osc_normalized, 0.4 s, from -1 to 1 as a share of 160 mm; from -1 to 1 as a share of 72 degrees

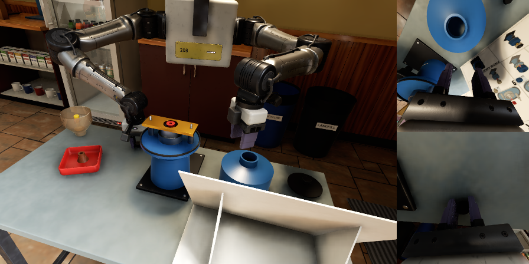R 437 -205 16, 0 0 -100, 9 -100 0, 24. L 637 146 209, 1 0 -100, 92 39 0, 42. Camera 1156 25 552, -84 0 -54, -4 100 6

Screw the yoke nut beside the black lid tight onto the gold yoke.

[0.000, 0.001, 0.000, 0.000, 0.000, 0.000, 0.71, 0.124, 0.551, -0.313, -0.002, 0.001, 0.329, 0.33]
